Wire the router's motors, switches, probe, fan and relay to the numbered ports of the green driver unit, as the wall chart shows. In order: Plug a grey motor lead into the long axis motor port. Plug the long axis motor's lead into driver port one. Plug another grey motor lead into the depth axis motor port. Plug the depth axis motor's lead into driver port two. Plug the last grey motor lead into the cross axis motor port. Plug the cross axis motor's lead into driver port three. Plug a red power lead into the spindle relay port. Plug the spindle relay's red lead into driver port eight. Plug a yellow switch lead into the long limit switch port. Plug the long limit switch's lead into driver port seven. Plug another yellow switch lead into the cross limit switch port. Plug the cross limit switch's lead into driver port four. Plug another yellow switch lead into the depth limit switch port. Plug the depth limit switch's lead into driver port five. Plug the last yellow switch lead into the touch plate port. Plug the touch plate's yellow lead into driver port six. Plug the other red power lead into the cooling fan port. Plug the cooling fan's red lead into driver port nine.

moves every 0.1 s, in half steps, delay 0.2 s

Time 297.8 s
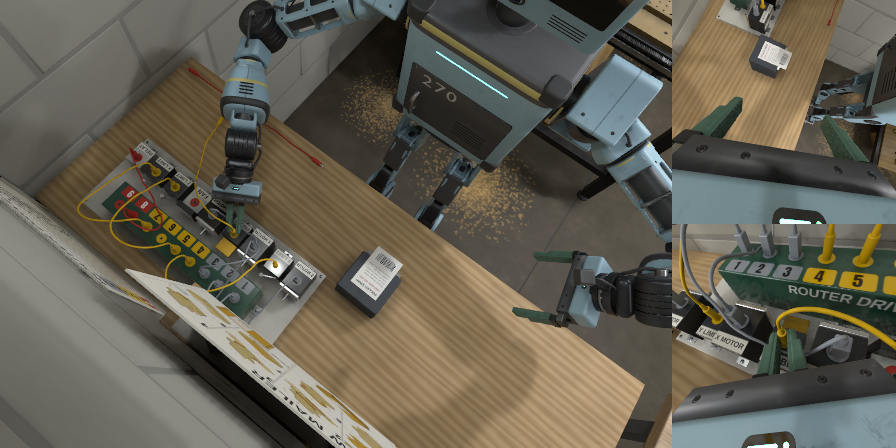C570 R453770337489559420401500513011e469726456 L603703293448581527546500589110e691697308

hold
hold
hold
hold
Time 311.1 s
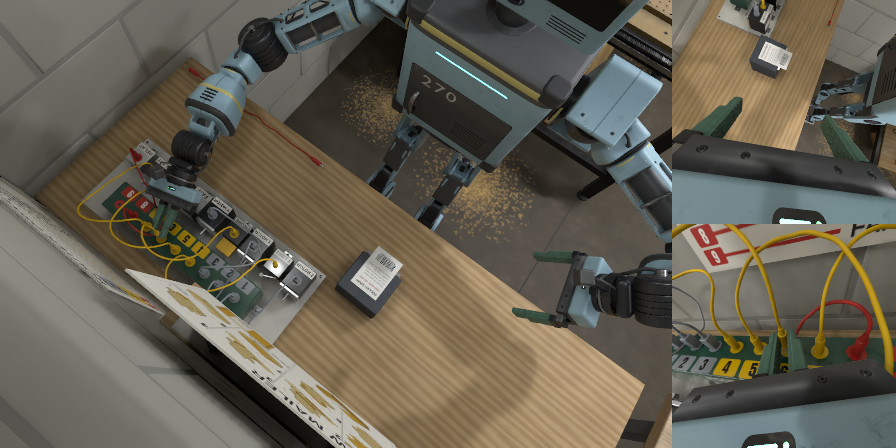C570 R412756329464536414408500539011e470726442 L603703293448581527546500589110e691697308

hold
hold
hold
R500516498504500499500
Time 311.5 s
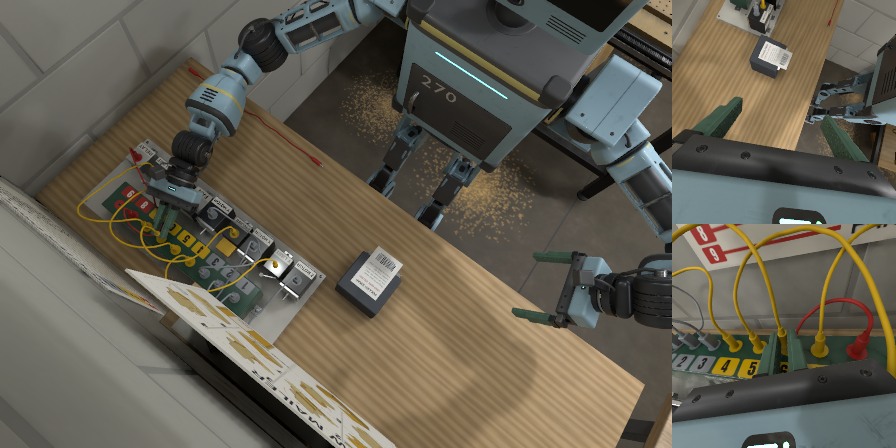C570 R412757329464537414408500539011e470726442 L603703293448581527546500589110e691697308

R499526498509500498500
R498532500
R500538502505500497500
hold
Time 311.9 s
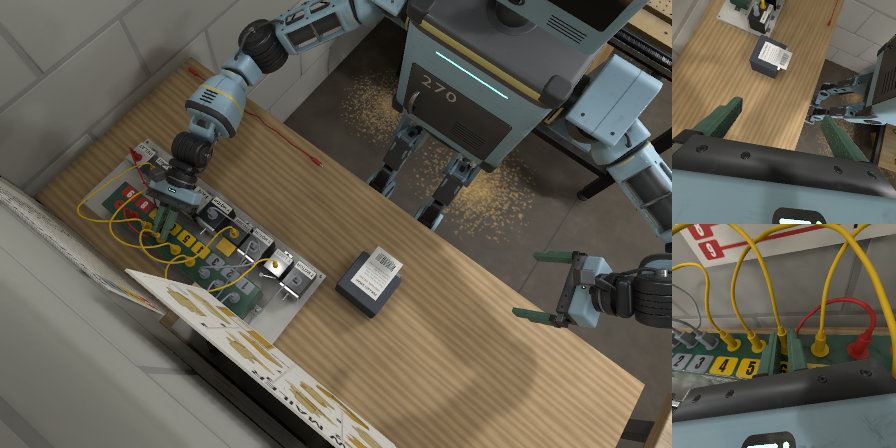C570 R412758329464538415408500539011e470726441 L603703293448581527546500589110e691697308

R498534500
hold
hold
hold
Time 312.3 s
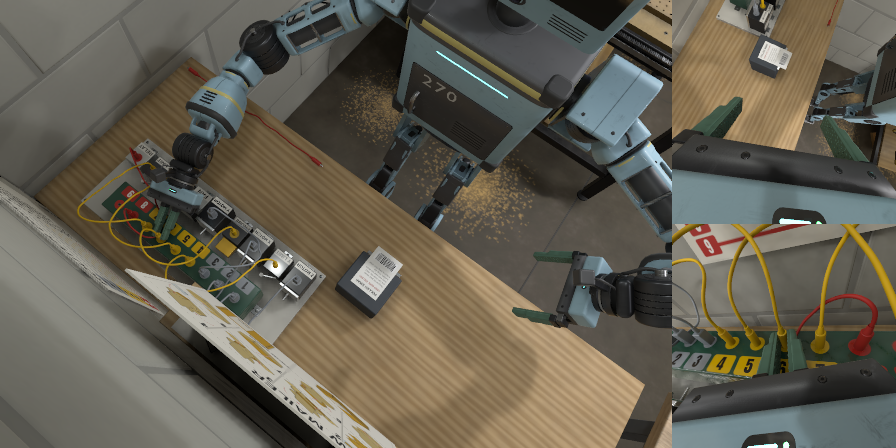C570 R412760329464538415408500539011e471727441 L604703293448581527546500589110e691697308

hold
R498514500
R498504500507500498514
R500502500
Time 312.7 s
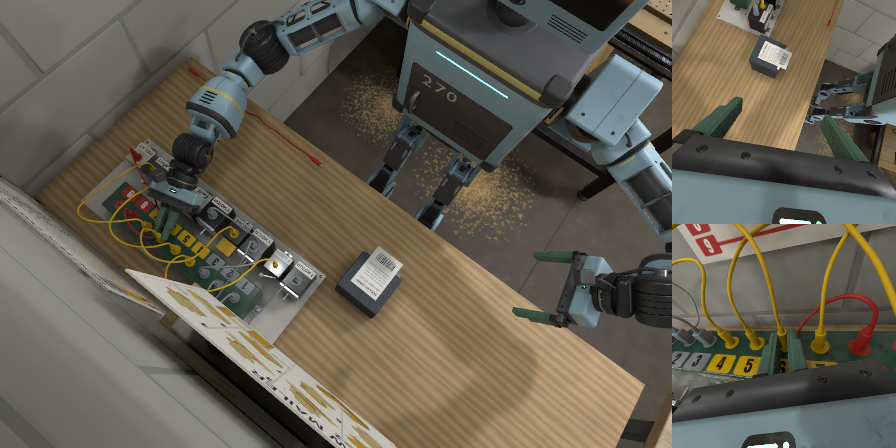C570 R412760329464538415408501539011e470727441 L604703293448581527546500589110e691697308

R498498500
hold
R501498502
R505492512
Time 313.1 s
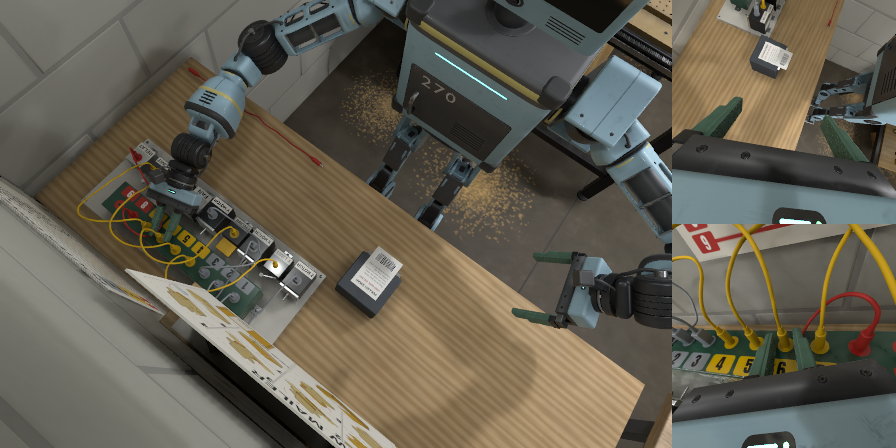C570 R412760329465540416408500539025e470726441 L603703293448581527546500589110e691697308

R510480525
R520456544
R527434558
R527412552500500498500
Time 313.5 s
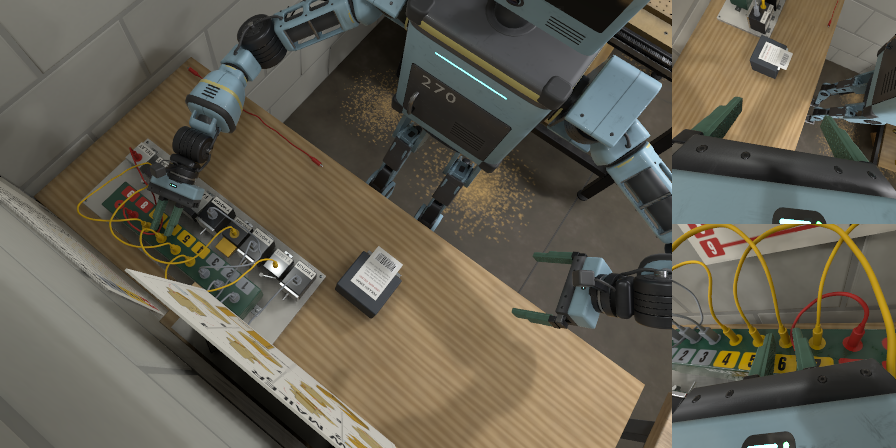C570 R414756333465541416408500539025e469726445 L603703293448581527546500589110e691697308

R528396538500500492500
R539392526499502477500
R555400519499504461500e486452525
R566424516500506449500
